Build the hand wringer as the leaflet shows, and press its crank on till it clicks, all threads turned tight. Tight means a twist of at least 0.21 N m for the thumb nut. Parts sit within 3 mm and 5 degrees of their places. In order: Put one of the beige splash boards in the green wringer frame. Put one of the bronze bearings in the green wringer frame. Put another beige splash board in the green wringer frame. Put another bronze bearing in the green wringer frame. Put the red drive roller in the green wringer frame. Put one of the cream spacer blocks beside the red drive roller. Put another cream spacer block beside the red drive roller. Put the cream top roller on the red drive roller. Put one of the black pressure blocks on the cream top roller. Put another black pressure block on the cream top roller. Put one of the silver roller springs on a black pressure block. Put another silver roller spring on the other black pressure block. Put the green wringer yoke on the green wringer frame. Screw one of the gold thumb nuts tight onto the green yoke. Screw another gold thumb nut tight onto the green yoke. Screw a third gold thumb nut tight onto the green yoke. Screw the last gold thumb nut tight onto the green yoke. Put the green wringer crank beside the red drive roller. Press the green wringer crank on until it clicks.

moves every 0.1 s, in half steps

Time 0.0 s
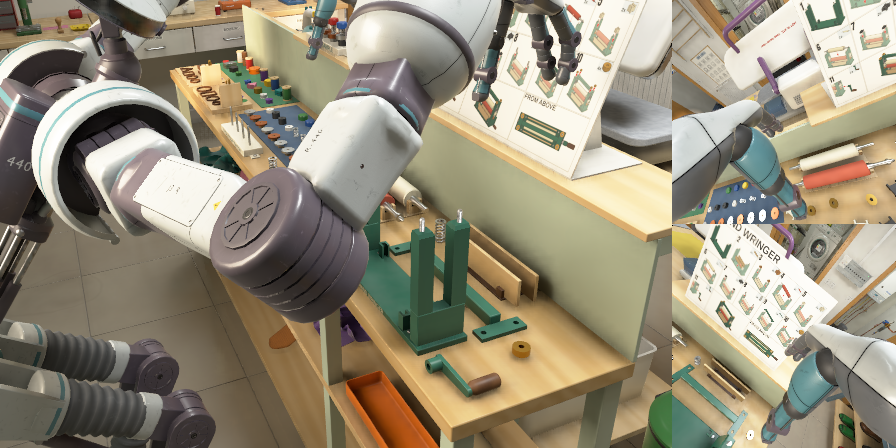C528 R561574480500600500583500556119t521486652i530630654m506630655e488586388 L499590607500600500418500443119t522514652i530370654m506370654e402561675

hold
B500498499
B500494496
B499488493
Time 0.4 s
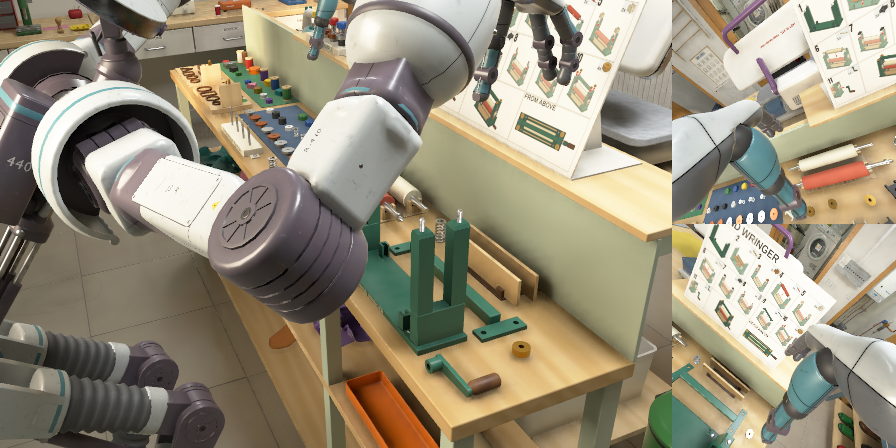C528 R562574478501600499583500556119t521486652i530630654m506630655e488585387 L501591605500600500417500444119t522514652i530370654m506370654e403561674

B499482489
B499476485
B498471482
B498468480
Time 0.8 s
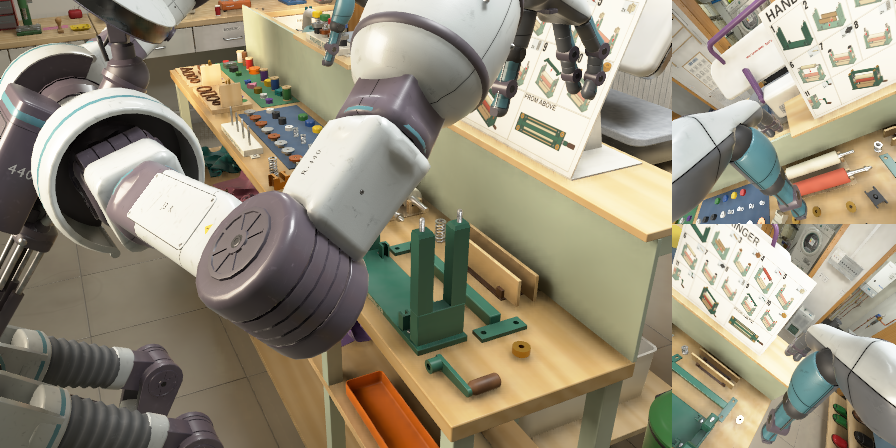C528 R565574461500600499585500552119t521486652i530630654m506630655e487585375 L510591590500600500415500448119t522514652i530370654m506370654e414561665

B498465478
B498463477
B497462476
B497463477
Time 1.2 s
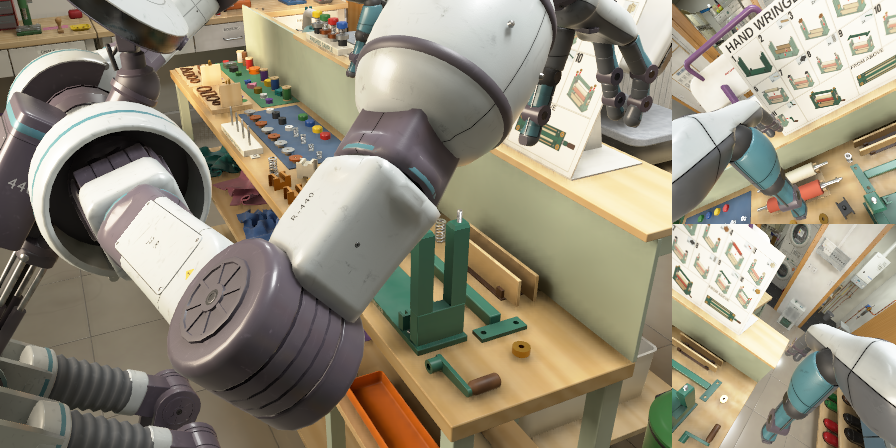C528 R569574434500600500589500546119t521486652i530630654m506630655e486586354 L522591567500600500412500453119t522514652i530370654m506370654e431561649

B498464477
B498466479
B498470481
B498475484
